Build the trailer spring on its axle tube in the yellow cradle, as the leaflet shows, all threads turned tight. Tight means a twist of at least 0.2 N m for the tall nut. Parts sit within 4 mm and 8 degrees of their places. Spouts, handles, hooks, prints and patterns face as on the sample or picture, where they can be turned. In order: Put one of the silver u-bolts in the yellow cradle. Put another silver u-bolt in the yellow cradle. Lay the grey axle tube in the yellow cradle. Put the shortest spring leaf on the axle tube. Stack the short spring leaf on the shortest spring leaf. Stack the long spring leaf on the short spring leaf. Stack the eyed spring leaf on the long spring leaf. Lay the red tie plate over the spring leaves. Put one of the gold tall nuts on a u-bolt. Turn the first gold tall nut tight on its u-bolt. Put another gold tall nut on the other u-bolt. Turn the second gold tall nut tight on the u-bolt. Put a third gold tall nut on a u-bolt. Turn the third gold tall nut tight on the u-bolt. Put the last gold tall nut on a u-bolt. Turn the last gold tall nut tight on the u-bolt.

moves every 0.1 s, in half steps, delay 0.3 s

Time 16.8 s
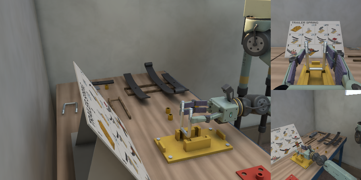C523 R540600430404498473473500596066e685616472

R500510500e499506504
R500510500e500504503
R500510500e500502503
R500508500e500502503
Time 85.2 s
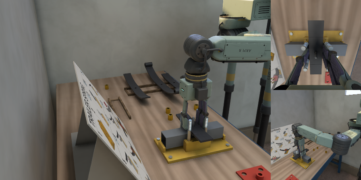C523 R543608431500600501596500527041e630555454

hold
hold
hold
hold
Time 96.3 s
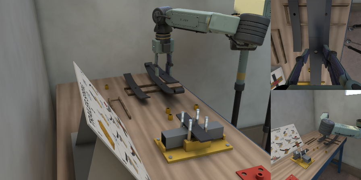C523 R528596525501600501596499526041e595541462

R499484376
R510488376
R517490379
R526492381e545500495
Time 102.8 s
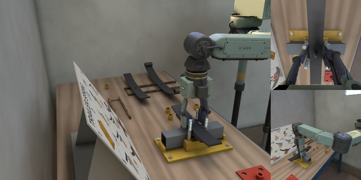C523 R543607431500600501596500527054e630553455

hold
R500498500
R500490500
R499478502
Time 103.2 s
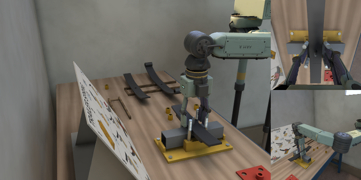C523 R543606431500600501596500527054e630553455

R499450502
R497428507500494500500
R491442531499468502500
R485470557500440500480
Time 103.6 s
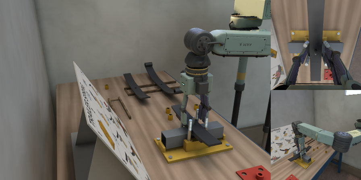C523 R544602431500600501596500527054e630552455

R486494555500424500500
R487502547502420501500
R489504543502418501500
R488504540502418501500
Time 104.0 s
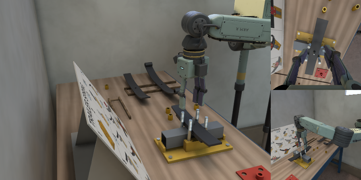C523 R541592439500600500584500554053e630545456

R488506540502420501500
R489508543502418501500
R489508541500418500500
R489508541500416500500
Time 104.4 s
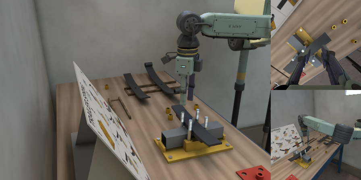C523 R539593448500600500537500593034e629541457

R489510541502418501500
R488512540501418503500e491498501
R488512540501418503500e489510495
R490514539502418501500e486502498
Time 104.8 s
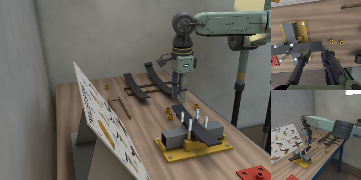C523 R536595458500600499476501597034e627536459

R490516539500418500500e486490503
R488520538500416500500e484512496
R490522535502418501500e483516495
R491526533502418501500e485502500
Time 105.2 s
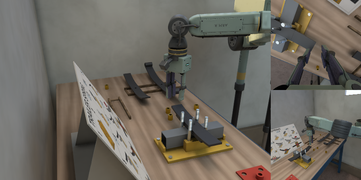C523 R534598466500600499425500566034e625536459

R491528531502426501500
R493532527502434501500
R495540517500452500500
R495540511500474500500
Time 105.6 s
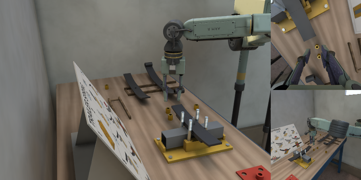C523 R532603474500600499401500511034e621537459

R497530507
R502514501500498500500
hold
hold
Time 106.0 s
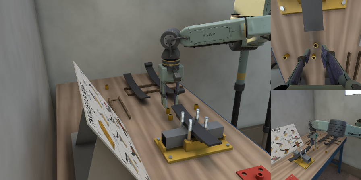C523 R530611478500600500402500481034e618537459

R498500499
hold
hold
hold
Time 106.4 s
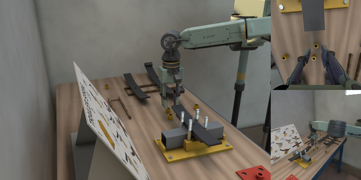C523 R531612478500600499402500481034e618537459

R500502500
R500504500
hold
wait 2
R501512498502498501500
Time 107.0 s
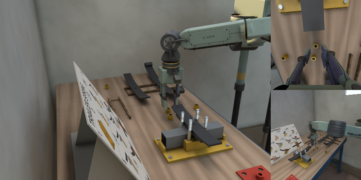C523 R530613478500600499402500481034e618538459

R501526498502496501500
R501538498
R501542498
R500530500
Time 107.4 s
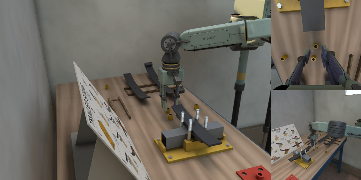C523 R531615477500600500402500480034e618538458

R502514501
R500504500
R500502500
hold
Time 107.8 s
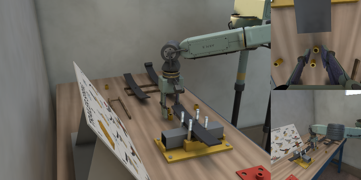C523 R531622477500600500402500479034e617542457

hold
R500500500500500500474
hold
hold
hold
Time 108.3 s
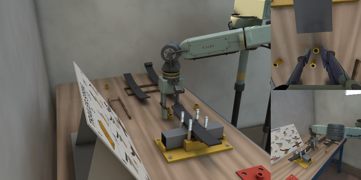C523 R531622477500600500402500479034e617542457

hold
hold
hold
hold
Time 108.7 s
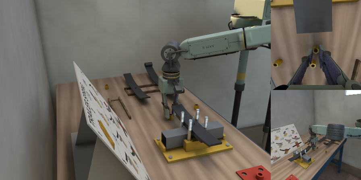C523 R531622477500600500402500479017e617542457

hold
hold
hold
hold
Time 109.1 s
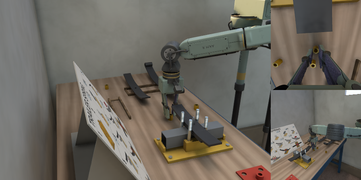C523 R531622477500600500402500479017e617542457

R500486500
R497474503
R476470521
R451476540
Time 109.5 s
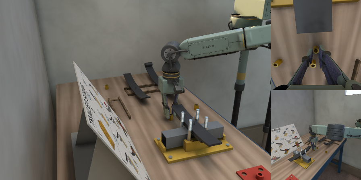C523 R531622477500600500402500479016e617542457

R434492555
R430510560
R443518550
R454516537
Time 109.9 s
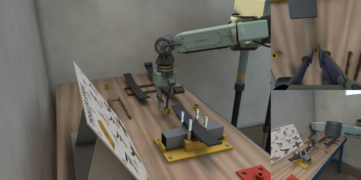C523 R524616483500600500402500479016e612539458

R475510520
R487504510
hold
hold
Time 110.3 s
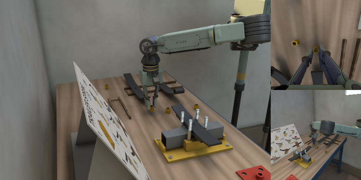C523 R512620493500600500402500479016e596541461

hold
R500510500
R502518501500500500514
hold
R500504500
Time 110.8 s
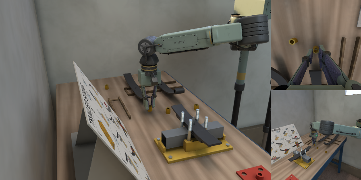C523 R511620494500600500402500479016e595542462

hold
R500500500
hold
hold
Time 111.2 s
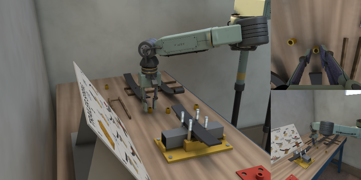C523 R511622494500600500402500479031e594543462

R500488500e506502496
R498474504
R494456519
R489446543500498500528
R483452573
